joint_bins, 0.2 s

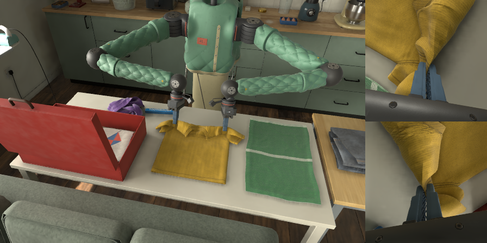R joints 81 42 -90 123 61 -85 2, 683 -92 836, 34 0 -94, 93 -17 33, 4. L joints 83 51 -93 125 62 -81 -3, 684 168 836, 34 1 -94, -93 -17 -33, 4. Torso joints 578. Base. Camera 1752 171 1739, -76 -16 -64, -21 98 1

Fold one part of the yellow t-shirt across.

127 129 129 128 129 129 127 34 128 128 128 128 129 129 129 34 128 128 128 128
